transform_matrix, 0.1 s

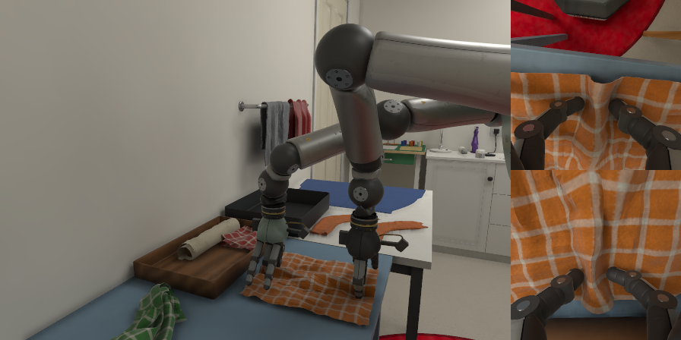R 623 75 18, 0 -1 -100, -4 100 -1, 23, tips 0 -22 145, 23 103 129, 0 19 146, -23 103 129. L 403 69 18, 0 0 -100, -4 100 0, 25, tips 0 23 145, 23 -103 129, 0 -20 147, -23 -102 129. Camera 283 869 448, 43 -88 -19, -90 -44 0
right matrix: -0.999 -0.036 -0.003 0.623 -0.036 0.999 -0.009 0.075 0.003 -0.009 -1.000 0.018; gripper: 0.023; thumb: 0.000 -0.022 0.145; index: 0.023 0.103 0.129; middle: 0.000 0.019 0.146; ring: -0.023 0.103 0.129
left matrix: -0.999 -0.044 0.001 0.403 -0.044 0.999 0.002 0.069 -0.001 0.002 -1.000 0.018; gripper: 0.025; thumb: 0.000 0.023 0.145; index: 0.023 -0.103 0.129; middle: 0.000 -0.020 0.147; ring: -0.023 -0.102 0.129

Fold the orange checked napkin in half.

right matrix: -0.999 -0.036 -0.006 0.622 -0.036 0.999 -0.006 0.078 0.006 -0.006 -1.000 0.014; gripper: 0.016; thumb: 0.000 -0.018 0.145; middle: 0.000 0.015 0.146; ring: -0.023 0.102 0.129
left matrix: -0.999 -0.043 -0.001 0.404 -0.043 0.999 -0.001 0.071 0.001 -0.001 -1.000 0.016; gripper: 0.016; thumb: 0.000 0.018 0.145; index: 0.023 -0.104 0.129; middle: 0.000 -0.015 0.147; ring: -0.023 -0.103 0.129
